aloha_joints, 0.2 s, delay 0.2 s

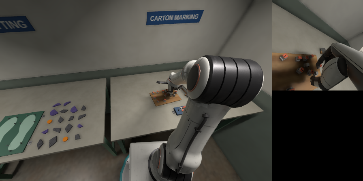R joints 16 12 124 -71 19 63, 587 -202 70, -5 -17 -98, 89 -45 3, 24, tips 21 35 177, 21 98 178, 9 62 106, -14 57 94, -31 56 85. Torso joints 463. Base. Camera 20 152 729, 67 -3 -74, -5 -100 0
[0.277, 0.208, 2.157, -1.234, 0.330, 1.099, 0.18, 0.021, 0.035, 0.177, 0.021, 0.098, 0.178, 0.009, 0.062, 0.106, -0.014, 0.057, 0.094, -0.031, 0.056, 0.085, 0.463, 0.000, 0.000, 0.000]

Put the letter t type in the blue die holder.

[0.275, 0.236, 2.155, -1.320, 0.325, 1.197, 0.09, 0.022, 0.042, 0.176, 0.022, 0.090, 0.178, 0.009, 0.061, 0.105, -0.014, 0.057, 0.093, -0.030, 0.056, 0.085, 0.463, 0.000, 0.000, 0.000]
